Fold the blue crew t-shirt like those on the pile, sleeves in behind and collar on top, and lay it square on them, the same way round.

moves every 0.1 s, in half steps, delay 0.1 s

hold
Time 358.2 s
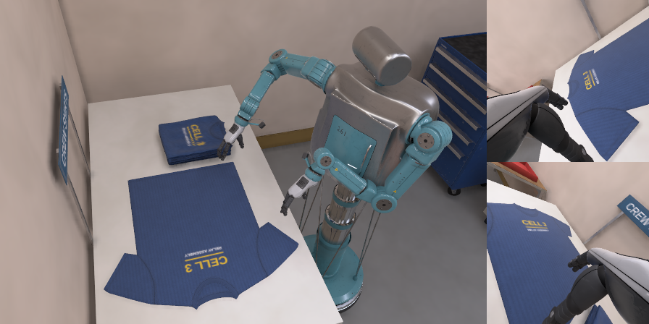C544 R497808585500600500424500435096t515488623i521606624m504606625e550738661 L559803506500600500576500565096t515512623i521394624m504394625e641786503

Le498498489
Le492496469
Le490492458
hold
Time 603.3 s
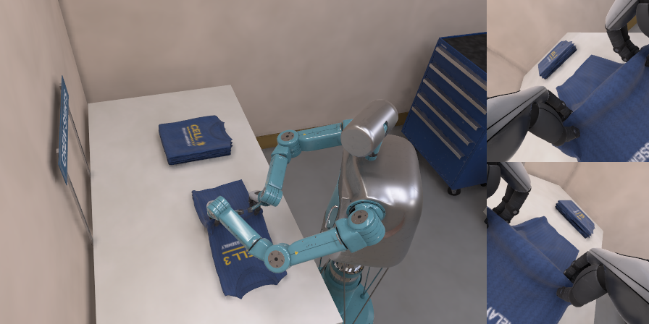C544 R523834524501600495466505594007t516536624i522557625m504558625e557778569 L482834509501600495534495406004t515468625i523450625m504450625e540794441

R500450500493500495500e491462514 L500450500492500497500
R499452502492500497500e493464514 L499452502493500495500
R499452502492500497500e493462514 L499450502493500495500
R500450500494500498500e494460511 L502450501492500497500
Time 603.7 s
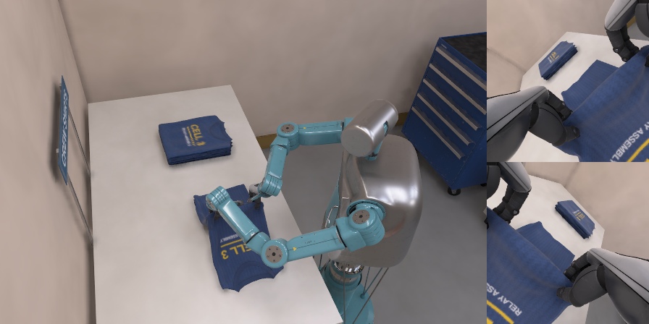C544 R523824524503599490466511593007t516535624i522557625m504558625e555770572 L482824509503599490534490407004t515468625i523450625m504450625e537789443

R500450500495500496500e494454511 L500450500494500498500
R499450502e495450509 L499450502496500499500
R499452502498500499500e496448505 L499452502i497512495
R500450500e497444501 L499450502
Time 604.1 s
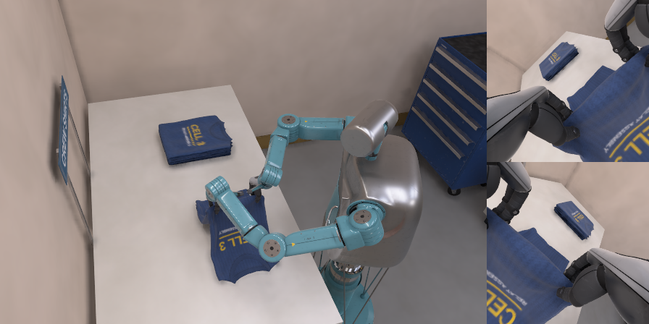C544 R523814524505599487466514593007t516535624i522557625m504558625e554761574 L482814509504599487534486407004t515468625i522450625m504450625e534783444

R501450498e500442500 L501450498
R500450500e502444501 L501450498t503478493i499513495
R500450500e504442499 L500450500
R500452500e506442496 L502452501m501507497
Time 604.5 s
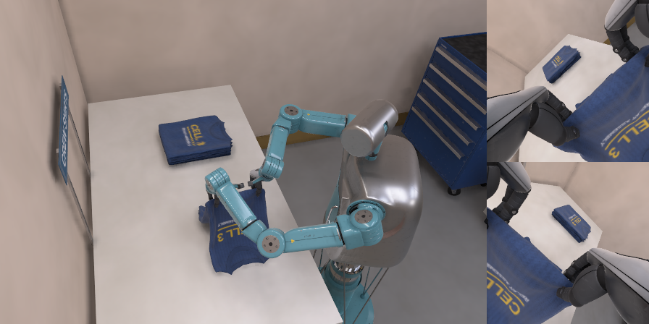C544 R523803524504599487466514593007t516535624i522557625m504558625e554749574 L483803509504599487534487407004t515469625i523451625m504450625e533778445

R500450500e508440494 L500450500t502476492i497513494
R500450500e510442495 L500450500m501508497
R500450500e513446494 L500450500
R500450500e515446495 L502452501t502475492i493510495
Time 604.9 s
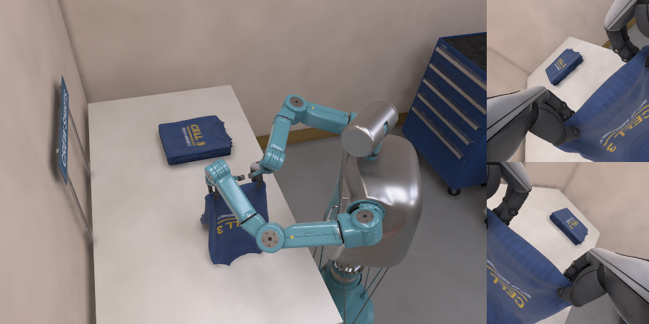C544 R523793524504599487466514593007t516535624i522557625m504558625e556736573 L483793509504599487534486407003t515470625i526453625m504450626e531772446

R500450500e518446498 L500452500
R500450500e519446494 L500448500i495512495
R501452503500498500500e521448495 L503452499i499514494
R501452504502494501500e523450495 L505452498500496500500
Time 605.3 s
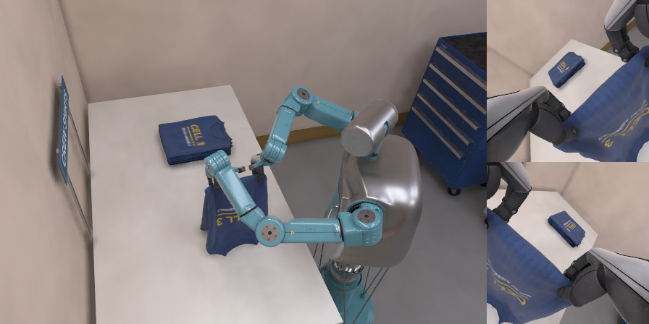C544 R524783524505599487466514593007t516535624i522557625m504558625e560725572 L483783509504599487534486407003t514469625i520450625m504450626e530766448

R502452507502492501500e525450501 L506452496502492501500
R505454510504488501500e527452503 L511454493504486501500
R504454512504484501500e524460509 L514454490504484501500
R503456514506482502500 L517456489504482501500
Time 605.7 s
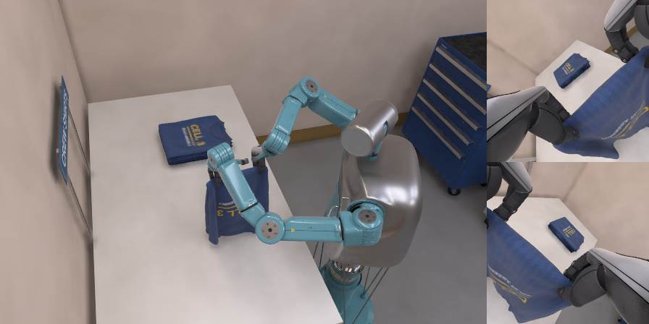C544 R524773526505599490458511590007t516535624i522557625m504557625e565716572 L485773508504599490542489410003t513469625i517450625m504450626e530762447

R503456516506480502500 L517456489506480502500
R504460518506478502500 L519460488505478504500
R505464517505478504500 L521464488505478504500
R505472517505480504500 L522472491505478504500
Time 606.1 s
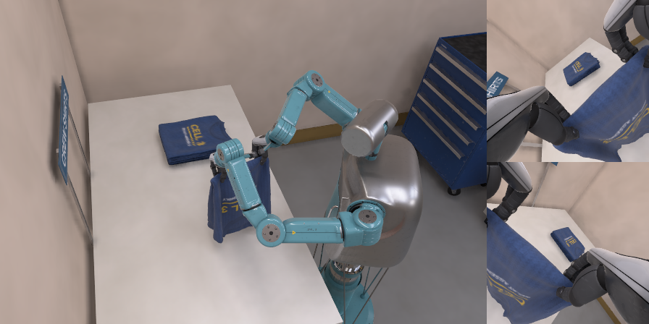C544 R525765530504600494444507583006t517535624i522557625m504557625e569712577 L489765506503600494555493417003t512469625i517450625m504450626e530761443

R502480518505480504500 L522480493506480502500
R502486518505478504500 L522486493506480502500e501494473
R502488518505478504500t500517494 L522488493505480504500e503490469
R505490517505480504500 L524490492505478504500e503494473
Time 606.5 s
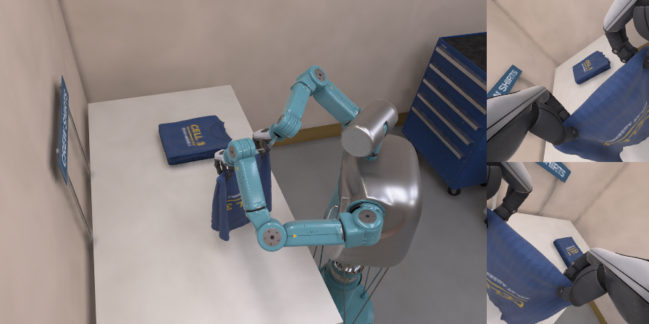C544 R525762533502600498432502574006t517536624i522557625m504557625e572710582 L493761504501600498567498426003t512469625i517450625m504450626e530760438

R502490518505480504500 L525492494505478504500e502492475
R502490518505480504500 L525492496505480504500e502486475
R500490517504478506500i498488496 L525490496504480506500e503486480
R501490515502478505500m500494498 L527488497504480506500e503482480
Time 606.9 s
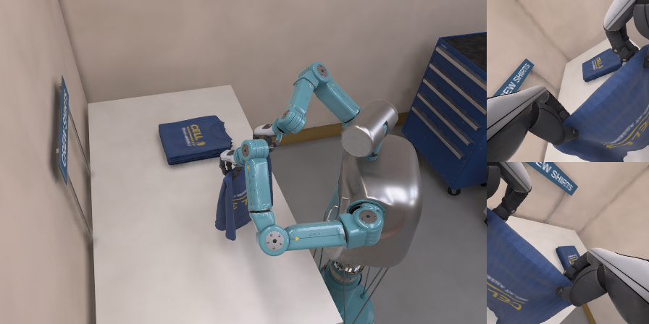C544 R526759537498600502422497563006t518536624i521557625m504557625e575709588 L498759503497600502578503437003t512469625i517450625m504450626e531758433

R501490515502480505500 L527490497503478503500e504476478
R501490515504480506500 L527490497503478503500e504468482
R502490513504480506500t499517494i500487495 L527490497502480505500e505466485
R502490513502478505500 L529490497504480506500e506466483
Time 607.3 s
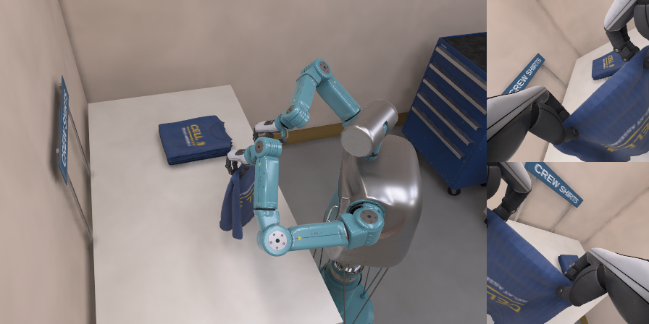C544 R526758540494600504414493550006t518536624i520557626m504556625e577710594 L504758503493600503586507450003t512469625i517450625m504450626e532753429

R500490513502478505500 L528490499504480506500e506462489
R499490515502480505500t499518494 L528490499502480505500e506464489
R500490513502480507500 L528490499502480505500e506462494
R500490513502480507500 L530490500502480505500e507458498
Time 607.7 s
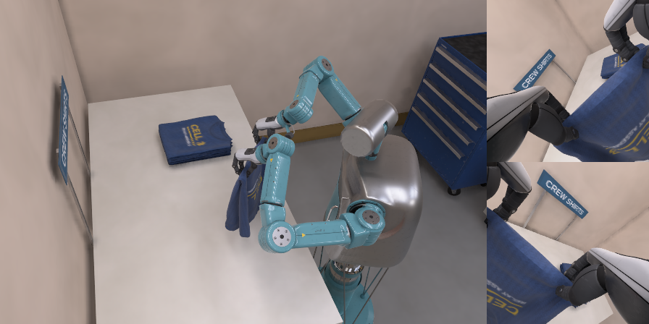C544 R525755543489599504408488536005t519536624i521558626m504556625e581711601 L510756502489599504592512463003t512469625i517450625m504450626e533745427

R499492510502480505500m501494497 L527490501502480505500e508456503
R499492510502482505500i500486495e508516526 L523492502501482504500e506460506
R499492508502484505500 L522492504501484504500e505468510
R499496508501488504500 L518494502501488504500e505474510
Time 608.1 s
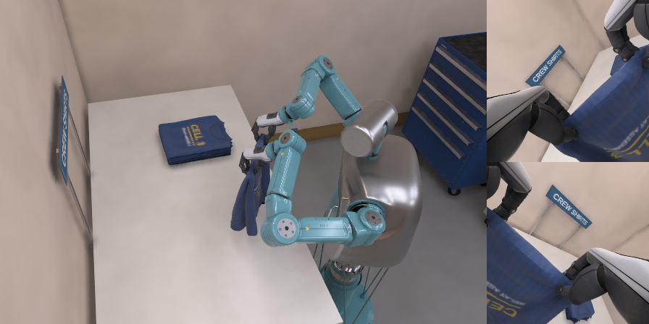C544 R525754545484599504404484524005t520537624i522558626m505556625e583714606 L515754503484599504596516476003t512469625i517450625m504450626e534737428

R498496506499490502500 L515494501501490504500e506476502
R499498502499494502500
R500498500
hold
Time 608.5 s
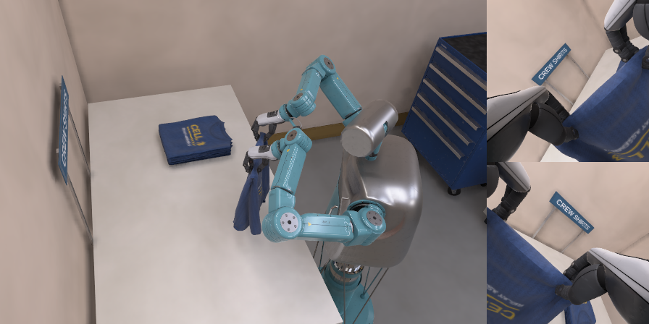C544 R525753546483598503403482519005t520537624i522557626m505556625e584715608 L516753503482598503596518481003t511469625i517450625m504450626e535734428

hold
hold
hold
hold
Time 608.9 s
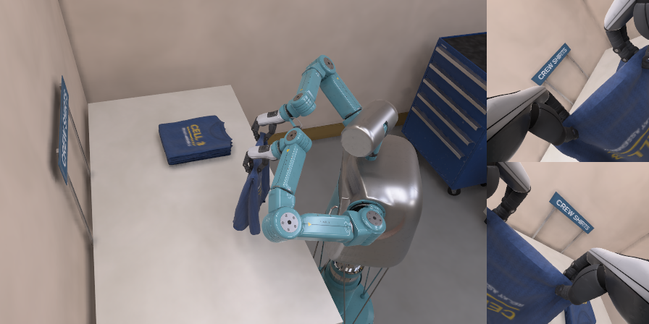C544 R525753546483598503403482519005t520537624i522557626m505556625e584715608 L516753503482598503596518480003t511469625i517450625m504450626e535734428

hold
hold
hold
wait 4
B501498501
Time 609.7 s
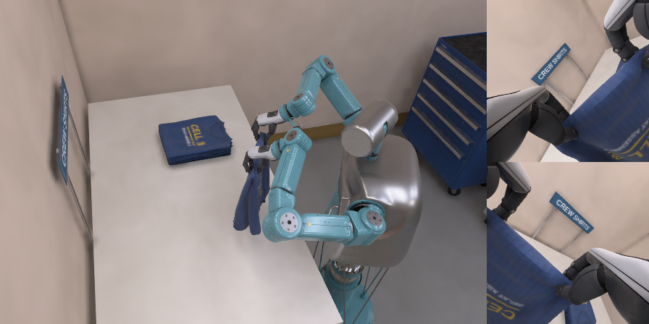C544 R525753546483598503403482519005t520537624i522557626m505556625e584715608 L516753503482598503596518480003t511469625i517450625m504450626e535734428

B502493503
B503488505
B504482506
B505476508
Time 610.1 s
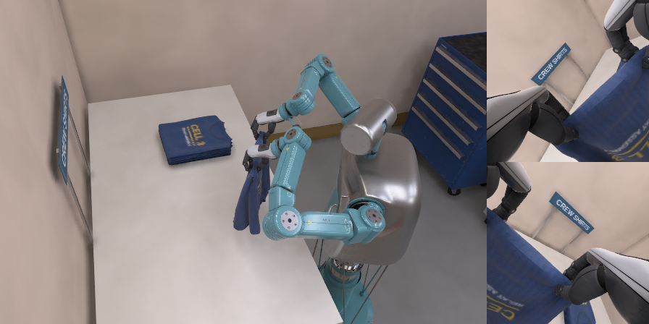C544 R524753549483598503403482518005t520537624i522557626m505556625e582715612 L516753506482598503597518482003t511469625i517450625m504450626e536734432

B507471511
B509466513
B510461515
B511457517
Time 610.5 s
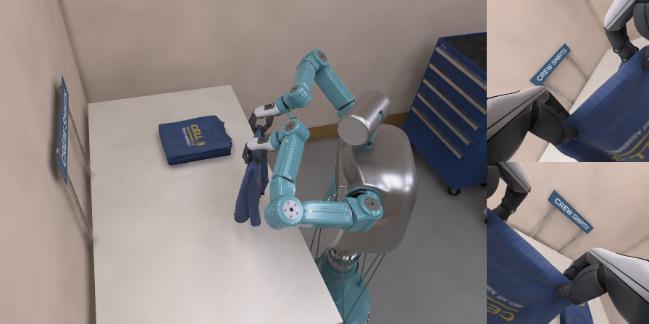C544 R521753560483598502403482514005t520537624i522557626m505556625e577715625 L515753517482598502597518485003t511469625i517450625m504450626e538734443

B512452519
Rt497518493 B514448520
B515444521
L499500502 B515441522
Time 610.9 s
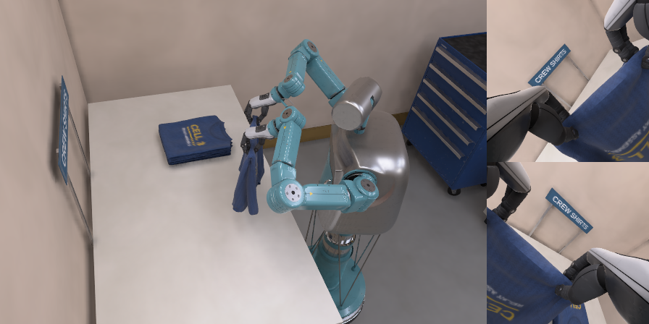C544 R517753576482598501402482508005t520537624i522557626m505556625e568715645 L513753533482598501598518491003t511469625i517450625m504450626e540734461

B516438524
B517436525
B518433526
B518431526
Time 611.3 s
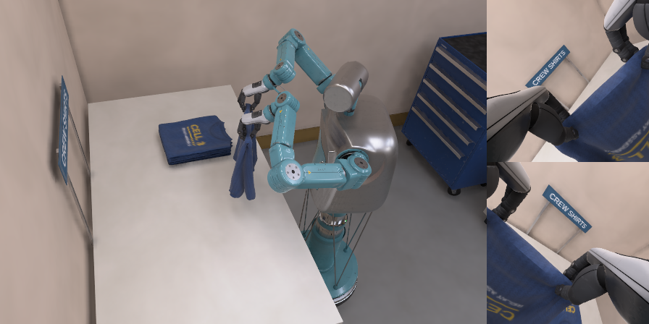C544 R509753596482598500402482501005t520537624i522557626m505556625e556715669 L509753553482598500598518499003t511469625i517450625m504450626e541734483

B519430527
B519430527
B519429527
B519429527
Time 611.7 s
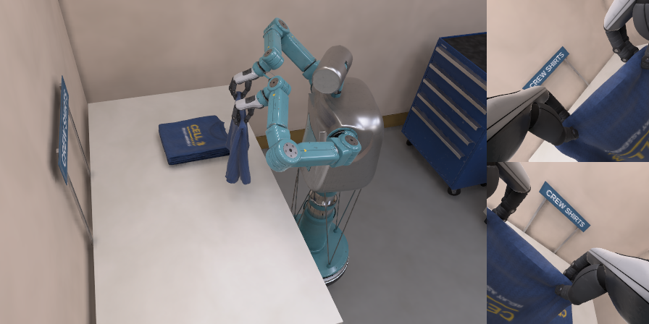C544 R499753618482598498402482493005t520537624i522557626m505556625e540715694 L503753574482598498598518507003t511469625i517450625m504450626e540734508

B519429527
B518430527
B518432526
B517434525
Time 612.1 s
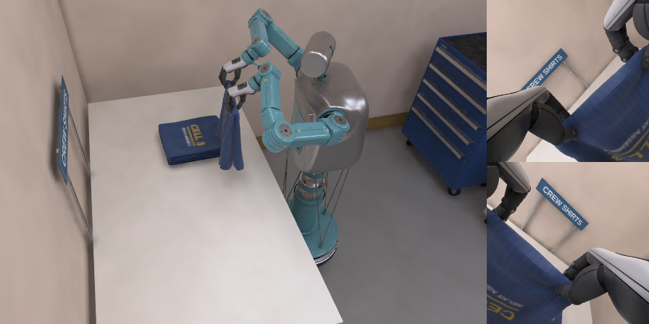C544 R488753639483598497403482485005t521537624i522557626m505556625e522715717 L495753596482598497597518515003t511469625i517450625m504450626e538734532

B517436525
B516439524
B515442522
B514446521
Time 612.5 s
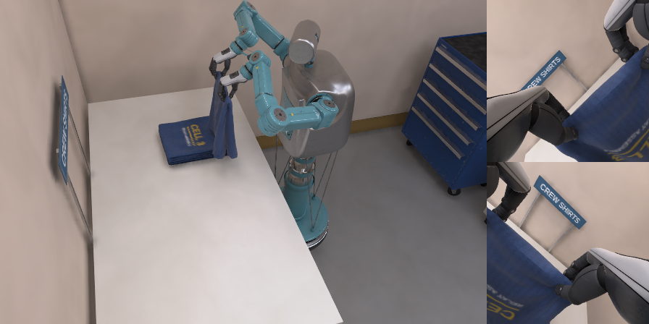C544 R476753656483598496404482478005t521537624i522557626m505556625e505715737 L486753613483598496596518522003t511469625i517451625m504450626e534734553

B513450519
B512454518
B511458516
B510462514
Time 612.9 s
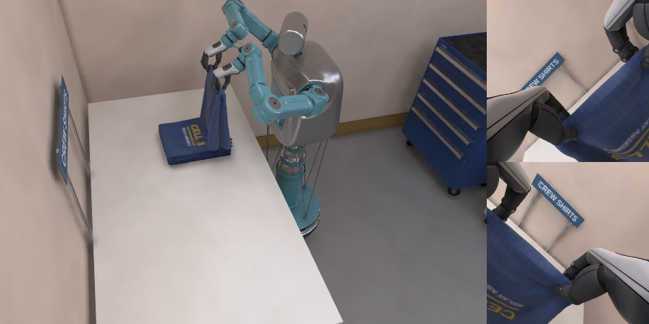C544 R467753668483598495405482473005t521537624i522557626m505556625e490715751 L479753626483598495595518527003t511469625i517451625m504450626e530734569

B508467512
B506473511
B505479509
B504484506
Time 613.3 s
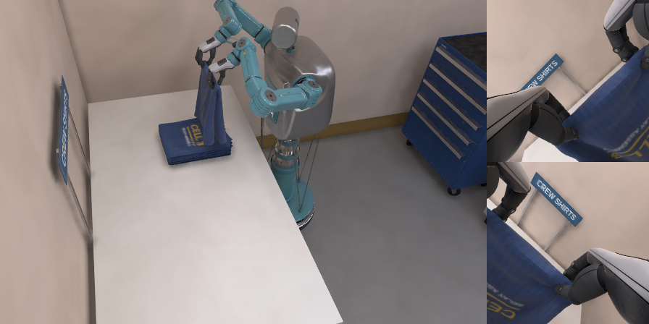C544 R461753675483598494406482469005t521537624i522557626m505556625e482715758 L475753634483598494594518530003t511469625i517451625m504450626e527734578

B503490503
B501495502
hold
hold
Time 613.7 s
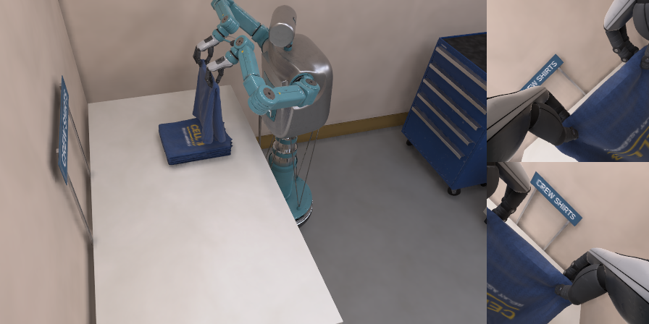C544 R459753677483598494407482469005t521537624i522557626m505556625e480715760 L473753636483598494593518531003t511469625i517451625m504450626e527734580

hold
hold
hold
hold
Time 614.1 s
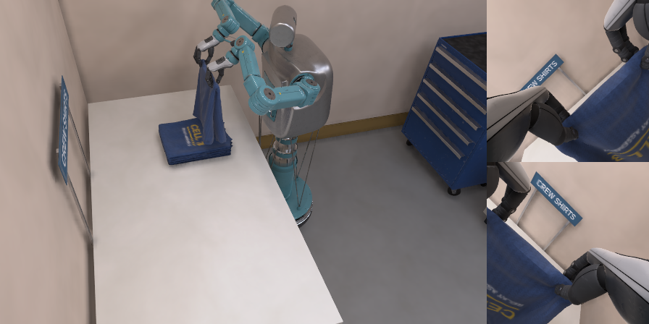C544 R459753677483598494407482469005t521537624i522557626m505555625e480715760 L473753635483598494593518531003t511469625i517451625m504450626e527734580

hold
hold
hold
hold
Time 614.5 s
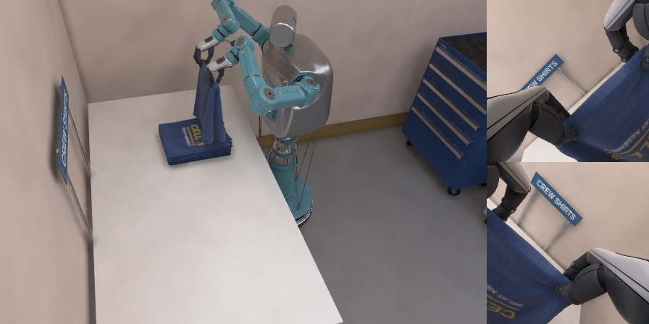C544 R459753677483598494407482469005t521537624i522557626m505555625e480715760 L473753635483598494593518531003t511469625i517451625m504450626e527734580

hold
hold
hold
hold
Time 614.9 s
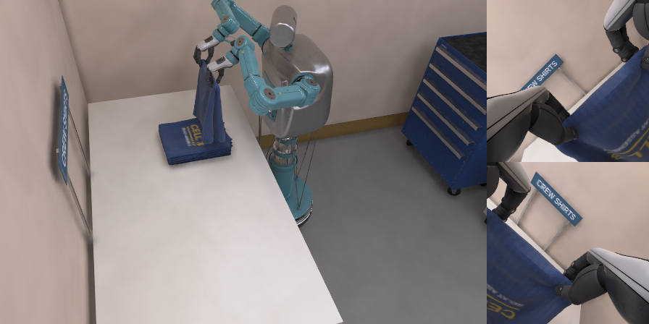C544 R460753677483598494407482469005t521537624i522557626m505555625e480715760 L473753635483598494593518531003t511469625i517451625m504450626e527734580

hold
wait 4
R507500505501500498500 L507500505501500498500
R516502508 L512502508501500496500e506484502
R521502512501500496500 L519502511501500496500e513474498
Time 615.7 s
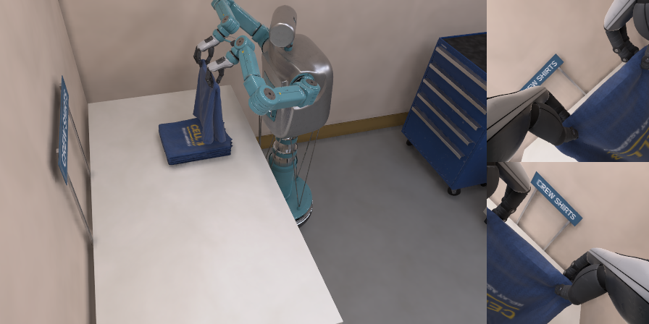C544 R460753677484599494406483469005t521537624i522557626m505555625e480715761 L474753636484599494594517531003t511469625i517451625m504450626e527733580

R526502516 L525502513503500497500e515472499
R529502519502500494500 L530502517502500494500e517466500
R533504520504500495500 L534502518502500494500e517462506
R535504521502500494500 L535502521502500494500e514466507
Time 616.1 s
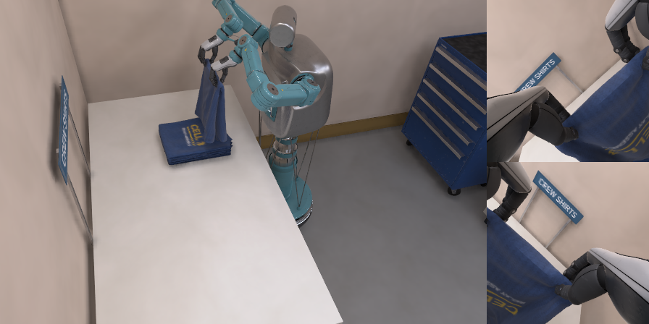C544 R466754681487599495406486469005t521537624i522557626m505555625e481714763 L480754639487599496594514531003t511469625i517451625m504450626e530726581

R537504522502500494500 L537504522502500494500e516464508
R537504522503500492500 L537504522502500494500e517462510
R535504521503500492500 L537502522503500492500e519462511
R535502521502500494500 L537502522503500492500e519464511
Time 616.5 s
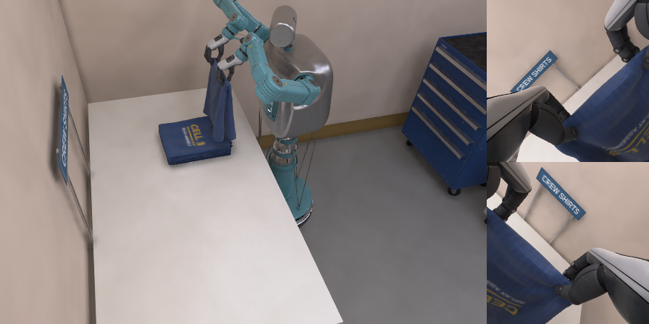C544 R474755685491600497405491469005t521537624i522557626m505555625e483713766 L488755644491600497595510531003t511469625i517451625m504450626e534718583

R537504522502500494500 L537504522502500494500e510474512
R537506522503500492500 L535506521502500494500e502484511
R534510518 L534510518502500494500
R531514515502500494500 L531514515502500494500
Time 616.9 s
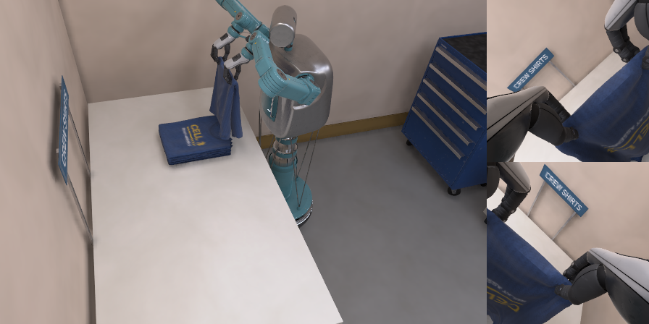C544 R482756690495600498405495469005t521537624i522557626m505555625e484712768 L495756648495600498595505531003t511469625i517451625m504450626e535714585

R528520512502500494500 L529520513502500494500
R524522509502500494500 L524522509502500494500
R521522507 L519522507502500494500
R515518505501500496500 L515518505
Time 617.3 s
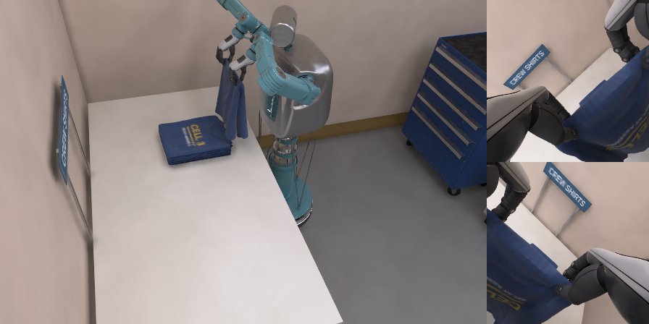C544 R487760692498600499405498469005t521536624i522557626m505555625e484712768 L501760650498600500595502531003t511469625i517451625m504450626e534715586

R511516504 L513516505
R508510503
hold
L500500500
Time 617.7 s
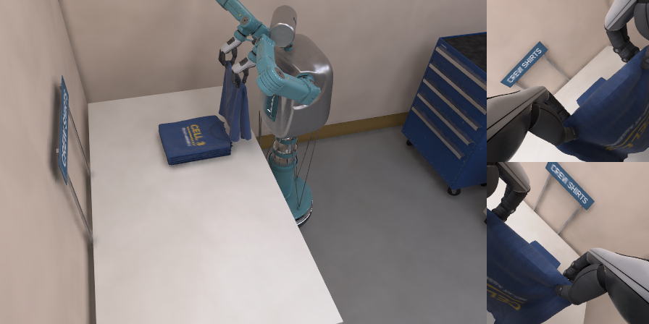C544 R490763693500600500405499469005t521536624i522557626m505555625e484712768 L503763651499600500595501531003t511469625i517451625m504450626e533715586

hold
hold
hold
hold
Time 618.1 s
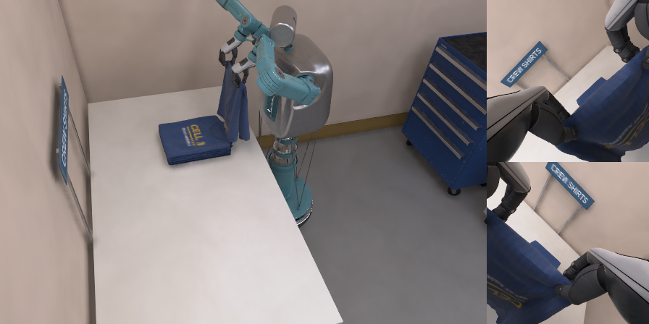C544 R490763693500600500405500469005t521536624i522557626m505555625e484712768 L503763651500600500595500531003t511469625i517451625m504450626e533715586

hold
hold
hold
hold
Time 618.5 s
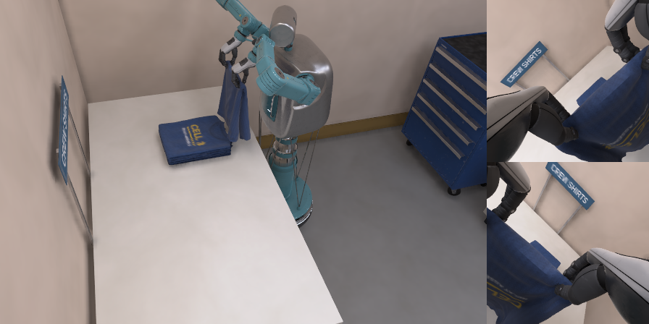C544 R490763693500600500405500469005t521536624i522557626m505555625e484713768 L503763651500600500595500531003t511469625i517451625m504450626e533715586

hold
hold
R496506499501498498500 L496508499501500498500
R492514497503498499500 L492516497
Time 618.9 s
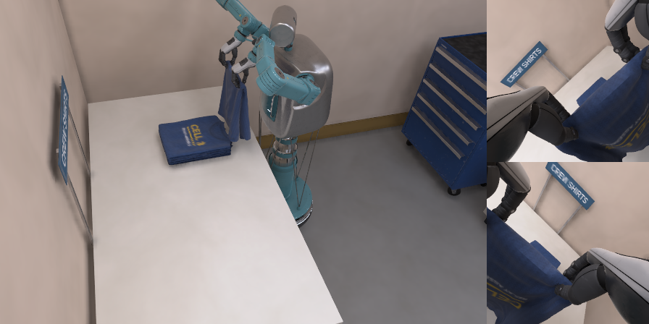C544 R490763693500600500405500469005t521536624i522557626m505555625e484713768 L503763651500600500595500531003t511469625i517451625m504450626e533715586

R487522495 L489522496
R483524494 L483524494
R476524491 L476524491
R470524489 L470522489
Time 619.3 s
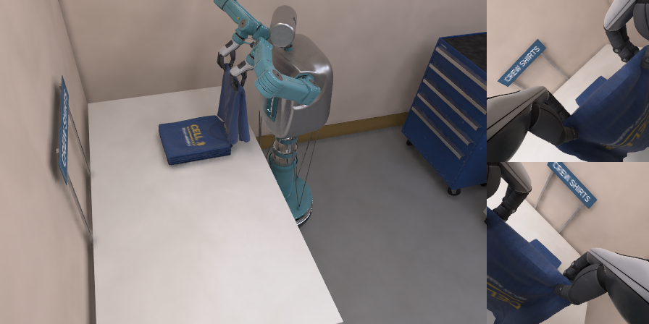C544 R487768692500600501405501468005t521536624i522557626m505555625e481716767 L500768650500600500595500531003t511469625i517451625m504450626e531719585

R464522487 L464520487
R460520488 L460520486
R458520487e489516500 L460520488
R460520488 L460520488500498500500
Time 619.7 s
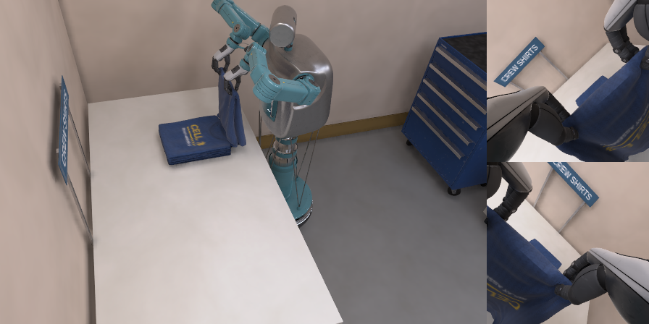C544 R479772689500600501405501468005t521536624i522557626m505555625e478720766 L493772648501600500595499531003t511469625i517451625m504450626e529723583

R460520486 L460520486
R460520488 L460522486
R460522486 L460522486e496516494
R462524488 L462524488e495514496
